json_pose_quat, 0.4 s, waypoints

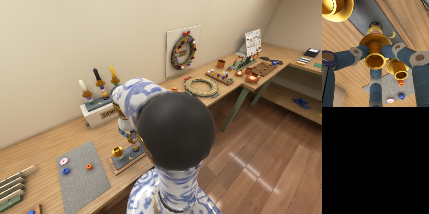R 366 6 160, 0 0 -100, -36 93 0, 22, tips 0 -19 146, 16 9 146, -16 10 145. Base. Camera 6 102 683, 58 -43 -69, -60 -80 0
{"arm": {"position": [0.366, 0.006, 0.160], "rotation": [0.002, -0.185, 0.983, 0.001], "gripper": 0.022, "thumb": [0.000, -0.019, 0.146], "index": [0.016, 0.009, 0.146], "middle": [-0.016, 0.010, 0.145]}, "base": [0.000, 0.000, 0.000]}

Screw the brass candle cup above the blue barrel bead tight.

{"arm": {"rotation": [0.004, 0.243, 0.970, 0.003], "gripper": 0.018, "thumb": [0.000, 0.010, 0.128], "index": [-0.019, -0.010, 0.118], "middle": [0.017, -0.011, 0.118]}}
